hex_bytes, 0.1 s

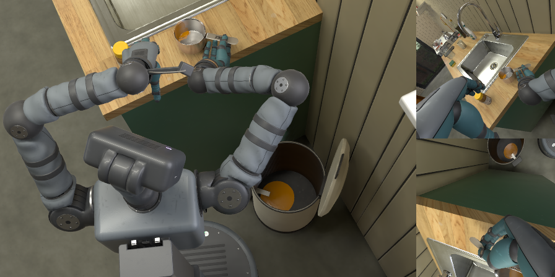R -98 1457 815, 16 11 98, 7 99 -12, 0, tips 15 39 124, 22 51 125, 6 50 125, -12 49 118, -28 49 109. L -241 1223 609, 0 100 0, 9 0 -100, 96, tips 15 12 123, 21 -106 124, 4 -106 125, -13 -107 122, -28 -104 102. Camera 2508, -9 93 34, 100 10 0

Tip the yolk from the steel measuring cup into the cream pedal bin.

800800800800800800FF17E77268808178928507FE84082680381980E800800800800800800800800800000800800800800800800800800800800800800800800800
